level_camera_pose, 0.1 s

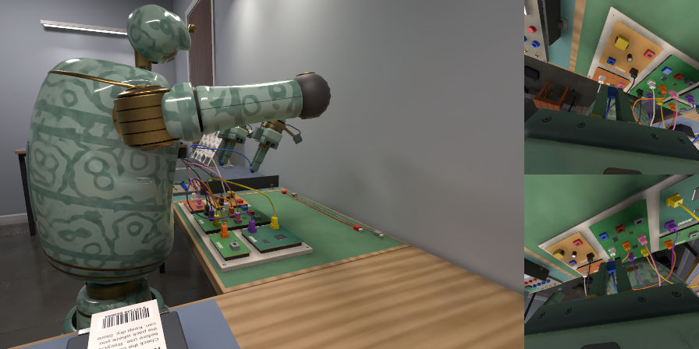R -22 157 911, -42 90 -11, 24 -1 -97, 15. L -136 158 1048, -34 91 -25, 62 1 -79, 15. Base. Camera 1121, 0 20 98, 100 -1 0
R494539478458590489524499403015 L466539512466591475562501421015 B500500500

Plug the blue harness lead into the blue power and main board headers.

R490551480448583479537500407000 L462551511451583474548501412000
